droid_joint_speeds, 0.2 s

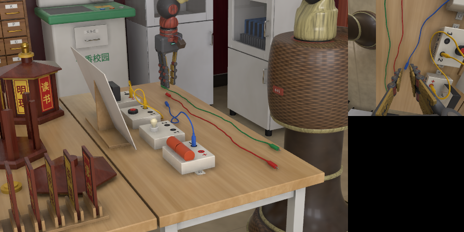R joints 10 9 66 59 -10 46 78, 604 -136 886, -3 -12 -99, 99 15 -5, 22. Torso joints 260. Camera 1400 1476 1407, -42 -84 -35, -89 46 -3

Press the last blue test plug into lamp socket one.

[0.15, 0.21, 0.10, -0.10, 0.17, -0.28, 0.64, 0.83, 0.000]
